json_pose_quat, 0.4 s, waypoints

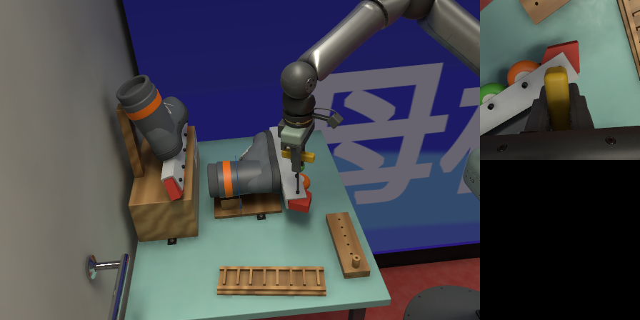R 588 -36 205, 0 0 -100, 49 87 0, 17. Base. Camera 750 792 833, -2 -81 -58, -99 8 -7
{"arm": {"position": [0.588, -0.036, 0.205], "rotation": [0.001, 0.252, 0.968, -0.002], "gripper": 0.017}, "base": [0.000, 0.000, 0.000]}

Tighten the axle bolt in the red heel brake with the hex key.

{"arm": {"position": [0.588, -0.037, 0.199], "rotation": [0.001, 0.235, 0.972, -0.002], "gripper": 0.000}}
